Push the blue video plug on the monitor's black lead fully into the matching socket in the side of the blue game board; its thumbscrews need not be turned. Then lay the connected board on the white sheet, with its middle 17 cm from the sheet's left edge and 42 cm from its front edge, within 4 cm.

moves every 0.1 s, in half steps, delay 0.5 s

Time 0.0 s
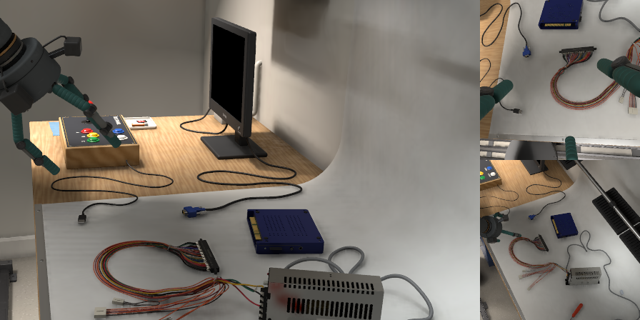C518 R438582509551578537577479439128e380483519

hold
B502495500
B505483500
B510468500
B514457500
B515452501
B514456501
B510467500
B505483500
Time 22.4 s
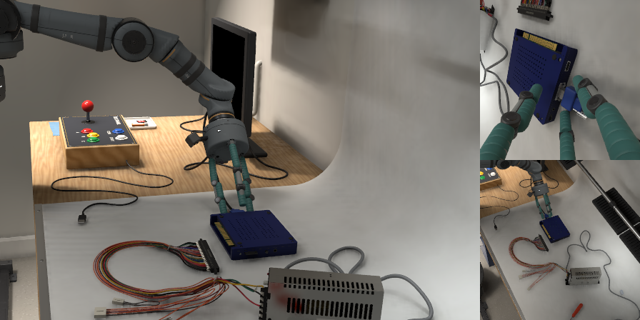C518 R504632572521568430408537509054e440549613

R503498492533546484500
R506502494533544484500
R503506492533544482500e507500457
R503508492533544482500e501504458
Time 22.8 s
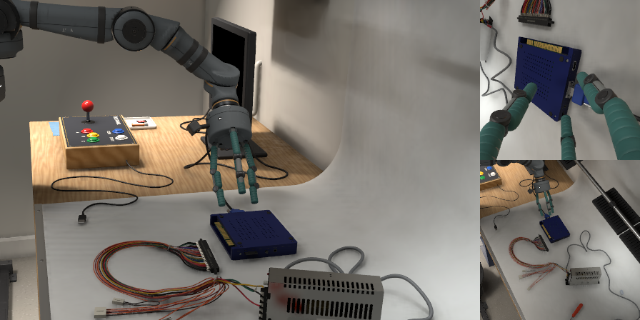C518 R505625571513577437415541534081e443543608

R504510496533544484500
R506510494531542484500
R506510494525534486500
R504506498519526489500
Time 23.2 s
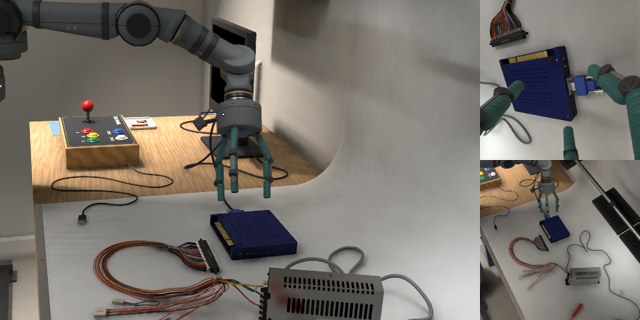C518 R505625569505588453435539565104e446541599

R502504500510514493500
hold
hold
hold
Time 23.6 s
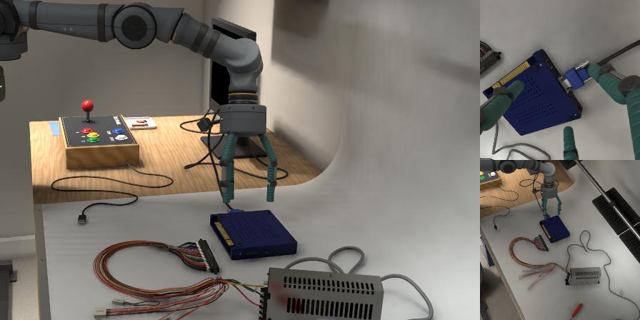C518 R506627567504596473465527590104e446541590

R500514498
R500526496
R498526496
R498520498502500500500
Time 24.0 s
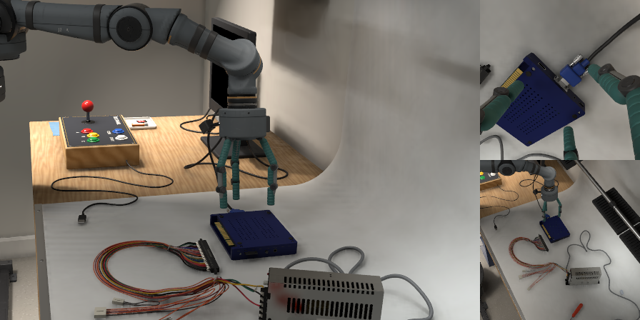C518 R507628567506598479474522594104e445541588

R496516500
R498514500
R498514500500500502500
R498514500
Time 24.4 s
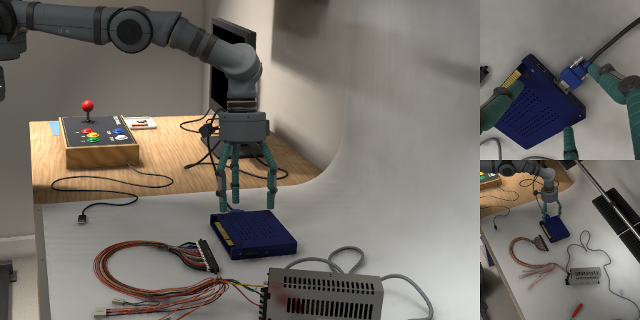C518 R507632567506598479474522594104e446544588

hold
hold
R494524500
R492530501500500502494
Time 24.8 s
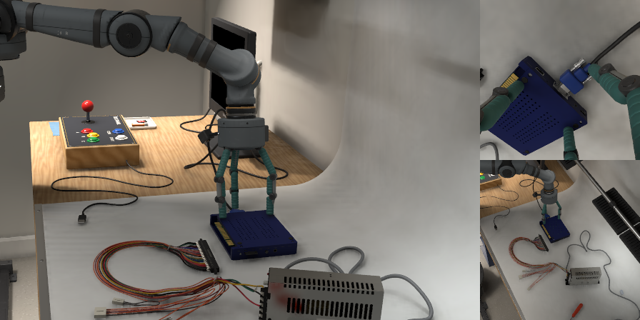C518 R506633567506598479474522594105e446545588

R490532501
R490530501500500502487
hold
R492532501498500502487
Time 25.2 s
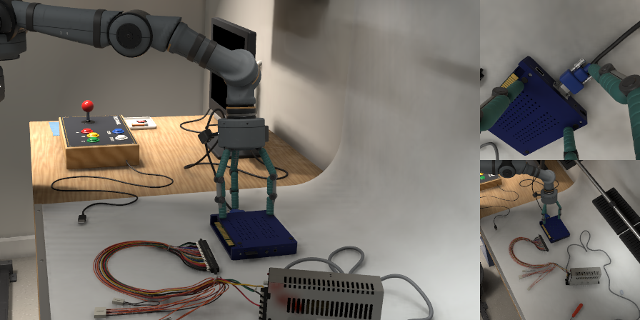C518 R506633567507597479474522594106e446545588

hold
R494532500500502502485
R494532498498502502500
R494532498498502500484e494522504
